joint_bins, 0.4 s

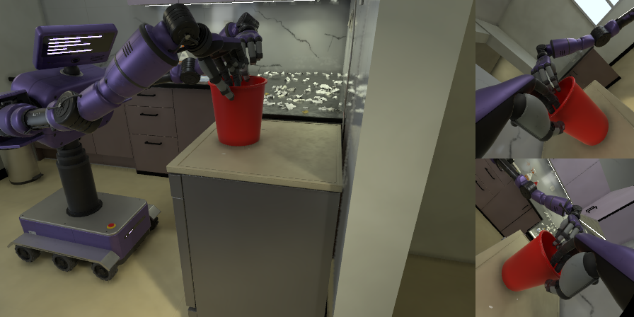R joints 117 17 -38 40 96 -91 -68, 1033 -195 1088, 34 30 -89, -5 95 30, 36, tips 26 51 217, 41 113 219, 11 113 219, -17 70 115, -37 68 104. L joints 115 9 -41 40 99 -81 -54, 1024 27 1087, 23 -41 -89, -5 90 -43, 36, tips 26 -50 217, 42 -113 219, 11 -113 219, -17 -70 115, -38 -68 104. Torso joints 132. Camera 1383 -1312 1347, -26 87 -42, 96 27 -2

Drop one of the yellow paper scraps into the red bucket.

147 127 132 111 127 114 128 55 128 128 128 128 128 128 128 128 128 128 128 128 128 128 128 145 128 134 112 129 112 128 55 128 128 128 128 128 128 128 128 128 128 128 128 128 128 128 128
